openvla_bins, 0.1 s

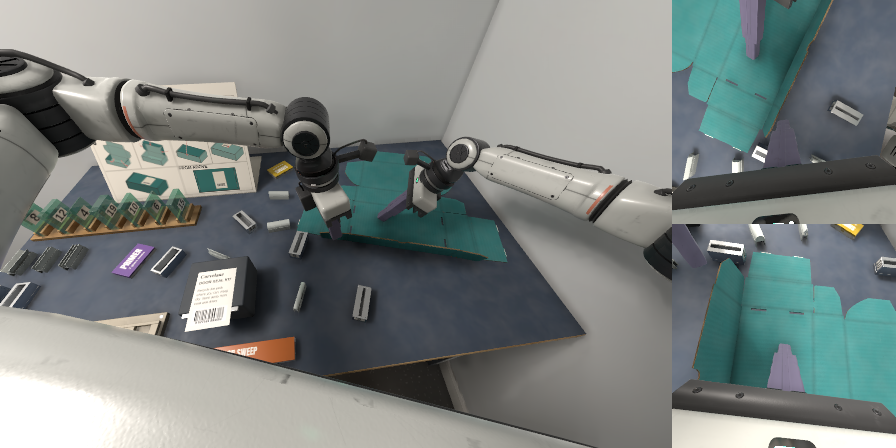R 135 -23 634, -47 43 77, 25 -77 58, 0. L -1 19 510, 15 57 81, 40 71 -57, 0. Base. Head 12 52. Camera 504, 0 -62 -79

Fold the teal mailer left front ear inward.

128 128 128 128 128 128 1 123 128 127 122 125 117 0 128 128 128 128 128
